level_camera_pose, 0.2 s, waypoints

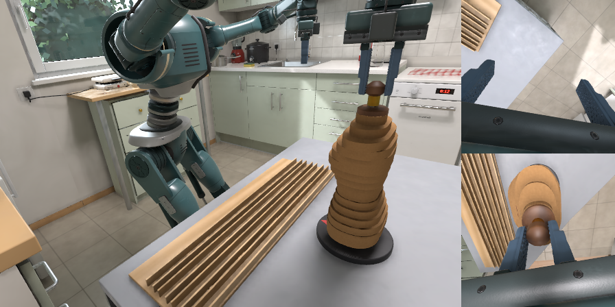R 244 98 450, 0 100 0, 84 0 -55, 28. L 261 90 981, 0 100 0, 28 0 96, 110. Base. Camera 433, -3 41 91, 100 8 0
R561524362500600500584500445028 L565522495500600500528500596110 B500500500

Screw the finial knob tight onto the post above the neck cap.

R561525362500600500546500411001
